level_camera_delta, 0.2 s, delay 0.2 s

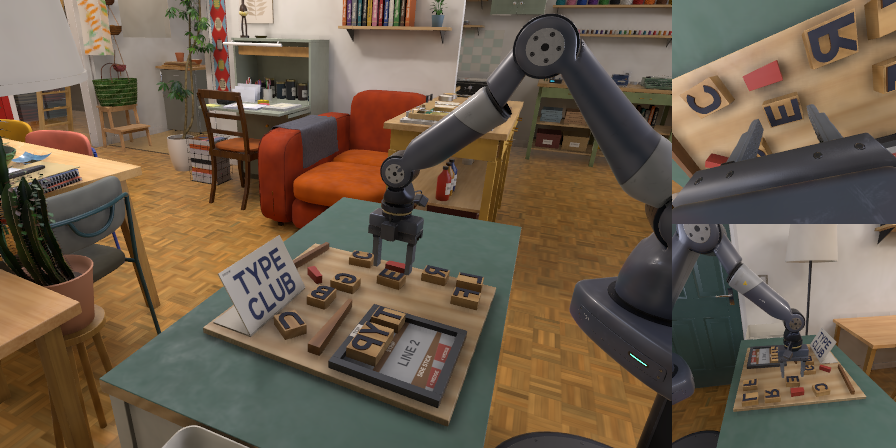R 139 476 900, 0 100 0, 86 0 -50, 66. Base. Camera 540, 1 39 92, 100 -2 0

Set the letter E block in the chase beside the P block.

R500523500
